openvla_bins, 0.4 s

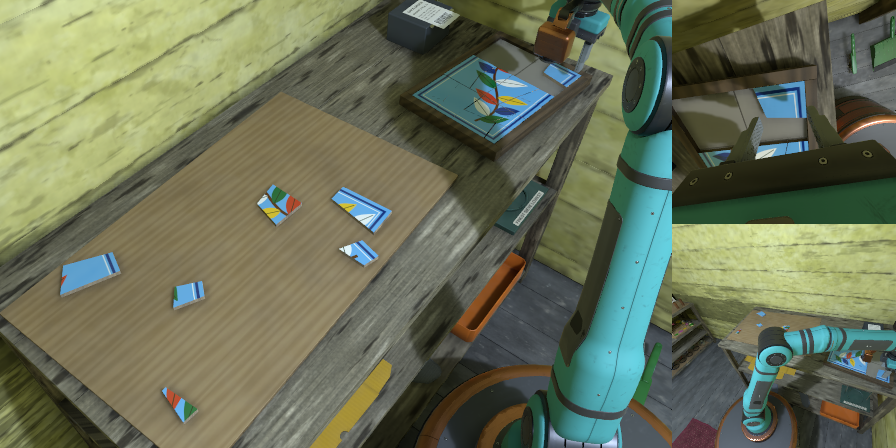R 503 -363 1350, -1 65 76, 76 50 -42, 62. Camera 856, 0 -65 -76

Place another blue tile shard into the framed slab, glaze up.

81 147 94 128 151 155 144
